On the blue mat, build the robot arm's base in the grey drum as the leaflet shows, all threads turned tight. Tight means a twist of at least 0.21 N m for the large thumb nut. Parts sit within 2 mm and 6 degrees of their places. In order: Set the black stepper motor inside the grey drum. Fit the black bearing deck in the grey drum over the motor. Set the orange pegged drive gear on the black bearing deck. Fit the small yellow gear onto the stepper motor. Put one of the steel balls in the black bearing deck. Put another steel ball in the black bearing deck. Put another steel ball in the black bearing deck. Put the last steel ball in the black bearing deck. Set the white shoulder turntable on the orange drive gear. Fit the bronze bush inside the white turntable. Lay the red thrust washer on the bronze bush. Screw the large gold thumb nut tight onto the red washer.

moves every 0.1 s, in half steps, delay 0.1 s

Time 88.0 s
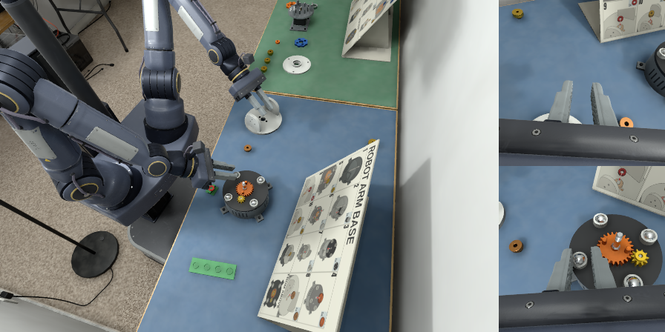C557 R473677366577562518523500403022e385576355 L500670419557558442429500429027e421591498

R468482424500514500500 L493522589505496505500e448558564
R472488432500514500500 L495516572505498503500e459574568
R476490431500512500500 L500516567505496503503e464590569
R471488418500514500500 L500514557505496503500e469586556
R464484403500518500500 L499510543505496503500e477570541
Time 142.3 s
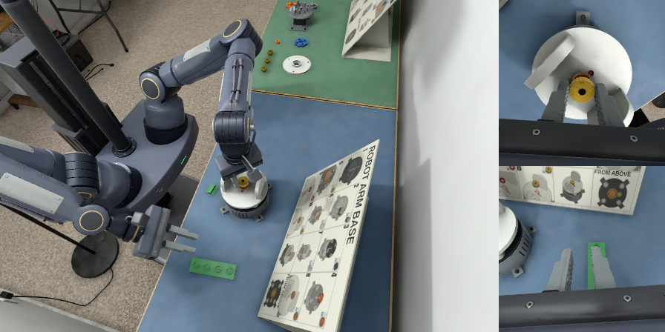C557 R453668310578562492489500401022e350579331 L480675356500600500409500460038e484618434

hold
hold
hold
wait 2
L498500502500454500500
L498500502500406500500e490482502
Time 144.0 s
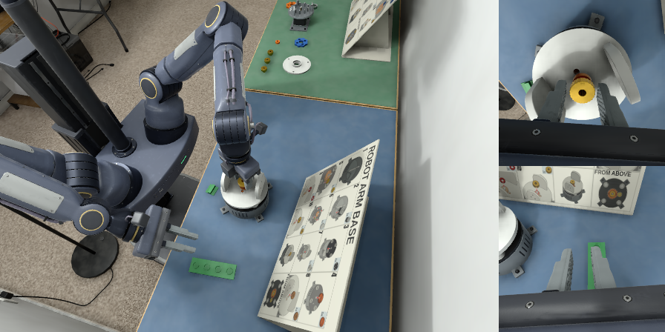C557 R453668310578562492489500401022e350579331 L480675356500600500573500432037e475605434

L498498502500388500500
L498498502500386500500
L498498500500388500500e480484491
L498498500500388500500
L498498502500386500500
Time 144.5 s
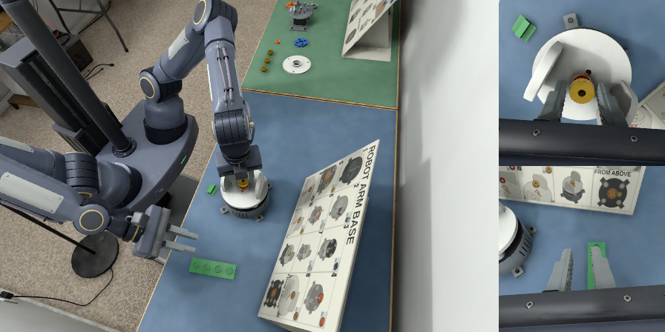C557 R453668310578562492489500401022e350579331 L480675356500600500596500528037e469599432

L498498502500386500500
L498500502500384500500
L500498502500386500500e482486491
L500498502500386500500
L498500502500388500500
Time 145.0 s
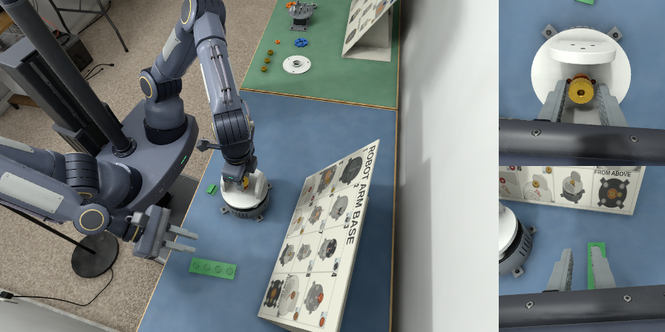C557 R453668310578562492489501401022e350580331 L480675356500600500523500597037e463594429

L498498500500386500500
L498498500500388500500
L498498502500386500500e480488491
L498498502500386500463
L500498502500386500500
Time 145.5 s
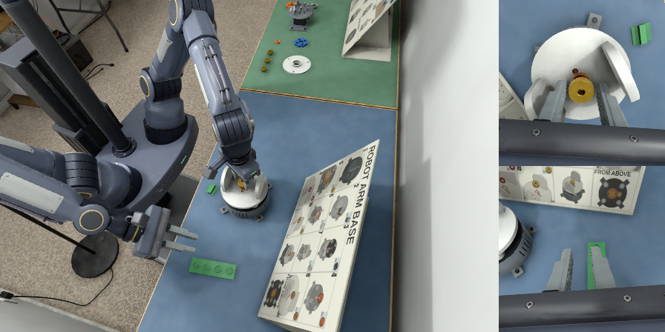C557 R453668310578562492489500401022e350579331 L480675356499600500428499569037e457590426

L498498502500392498500
L498498502500432498500
hold
hold
hold
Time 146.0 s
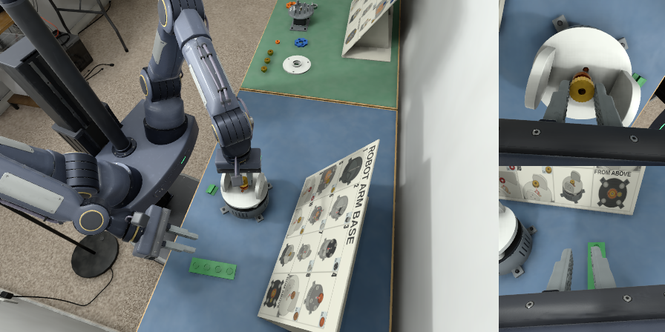C557 R453668310578562492489500401022e350579331 L480675356500600500400500504029e452588424

hold
L498500502500500500500
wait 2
L498500502500544500500
L498500502500590500500e525512514
L498500502500610500500
L498500502498612500500
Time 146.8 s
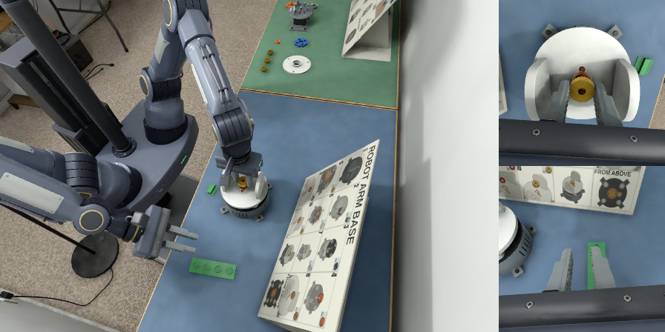C557 R453668310578562492489500401022e350579331 L481675356500600500411500545029e454589425

L496500503498608500500
L496500503500610500500
L496500503500610500500
L496500503500608500500e529518513
L496500503498610500500
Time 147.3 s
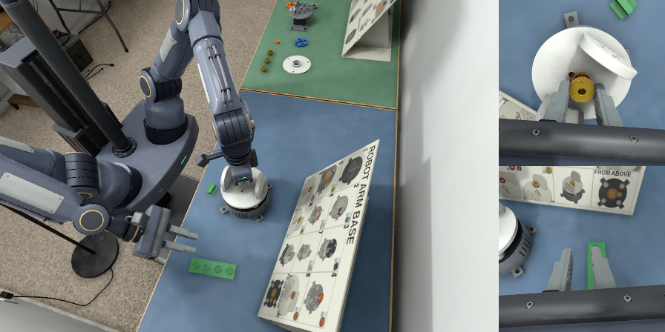C557 R453668310578562492489500401022e350579331 L481675356500600500490500600029e460592428

L496500503498610500500
L497500505500612500500
L497500505500610500500
L497500505500610502500
L497500505500612502500e528524509
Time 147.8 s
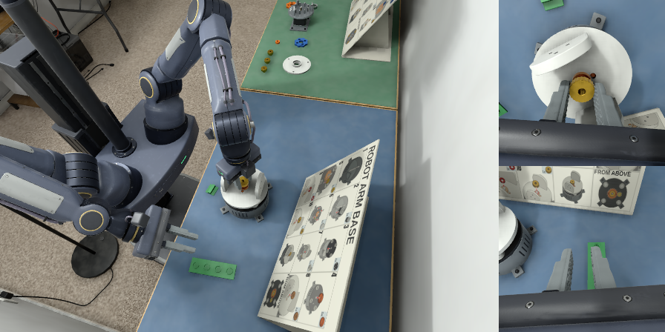C557 R453668310578562492489500401022e350579331 L481675356500600500579500561029e466597431

L497500505500612500500
L497500505500608500500
L497500505500608500500e526526508
L499500506500610500500
L499500506500612500500
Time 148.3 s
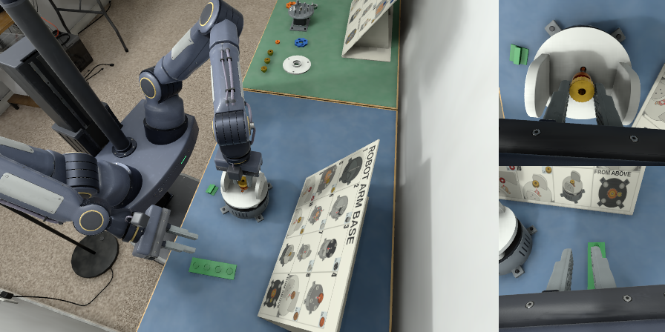C557 R453668310578562492489500401022e350579331 L480675356500600500594500465029e473602433

L499500506500612500500
L499500504500608500500
L499500504500608500500e523528502
L499500504500610498500
L499500504500612498500
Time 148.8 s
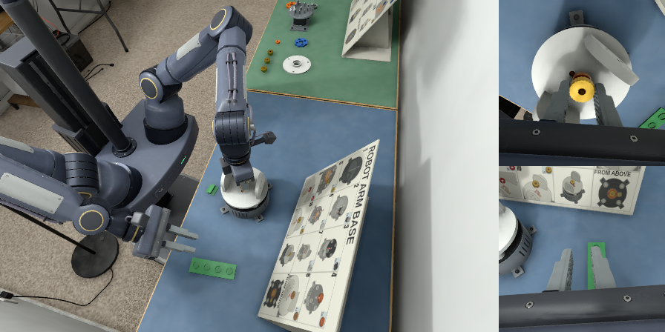C557 R453668310578562492489500401022e350579331 L480675356500600500520500402029e478608434

L501500504500610500500e519530503
L501500504500610500500
L501500504500610500500
L501500504498602500510e516528501
L498500502498572500508
